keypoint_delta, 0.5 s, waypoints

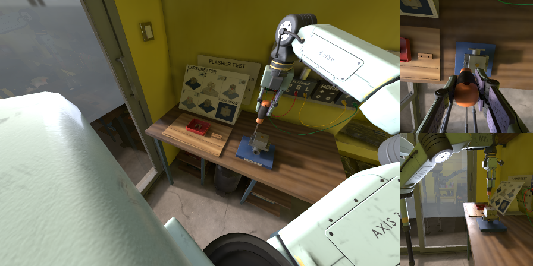R 256 293 450, 1 100 1, 92 0 -39, 31. Base. Camera 1352, 0 69 72, 100 0 0

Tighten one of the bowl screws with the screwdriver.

R501504500524500514473500483 B500500500
